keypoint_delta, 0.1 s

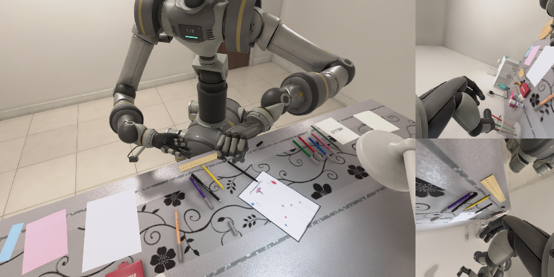R -83 480 455, 69 -22 -69, 67 55 50, 25, tips 12 20 104, 20 58 105, 5 58 105, -8 34 55, -18 32 50. L 43 383 331, -24 72 -65, 77 55 33, 11, tips 14 -23 90, 14 -56 92, 5 -36 63, -8 -34 56, -18 -33 50. Camera 605, -1 67 74, 100 2 0

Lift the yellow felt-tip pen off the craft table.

R500500500497498497503503501t500500500i500501500m500500500r500500500l500500500 L490539487522532553530545545t500500500i500500500m500500500r500500500l500500500
